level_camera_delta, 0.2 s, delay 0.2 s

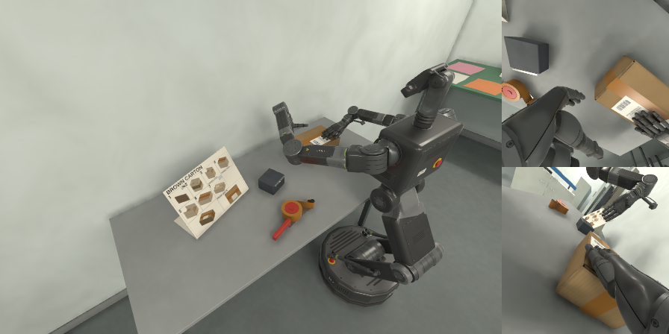R 489 1019 1345, -29 94 -17, -81 -33 -49, 31, tips 55 104 74, 27 145 95, 4 155 98, -18 146 96, -41 125 83. L 236 839 1189, 89 44 14, 40 -88 25, 96, tips 15 12 123, 21 -105 124, 4 -106 125, -13 -106 122, -28 -104 102. Base. Camera 1876, -5 67 74, 100 8 0

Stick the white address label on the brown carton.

R504478501501501498498t500500500i500501498m501497504r501498502l500500500 L500500500t500500500i500500500m500500500r500501500l500500500
